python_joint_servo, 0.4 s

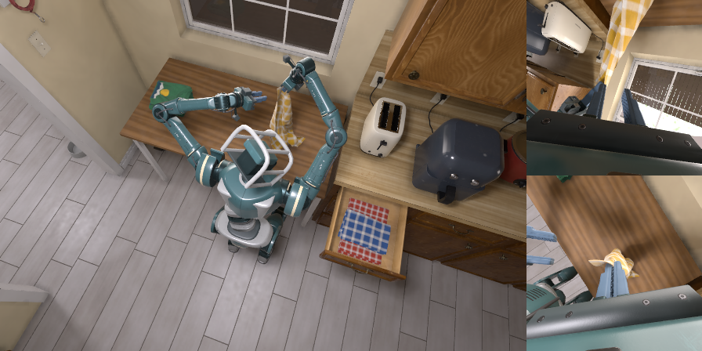R joints 133 14 -90 60 -52 94 -15, 473 -2 1263, 18 38 -91, 94 -33 5, 2. L joints 135 56 -83 125 -87 58 -126, 396 85 1259, 73 -57 -38, 58 81 -12, 28. Torso joints 316. Base. Camera -431 -198 2278, 40 13 -91, 34 -94 2
right.servo_j([2.319, 0.237, -1.563, 1.041, -0.913, 1.645, -0.265])
right.gripper.move(0.002)
left.servo_j([2.360, 0.986, -1.441, 2.187, -1.519, 1.005, -2.192])
left.gripper.move(0.028)
torso.move(0.316)
base.move(0.000, 0.000, 0.000)

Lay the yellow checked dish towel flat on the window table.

right.servo_j([2.319, 0.228, -1.568, 1.025, -0.917, 1.644, -0.249])
right.gripper.move(0.000)
left.servo_j([2.387, 0.911, -1.453, 2.185, -1.639, 1.030, -2.154])
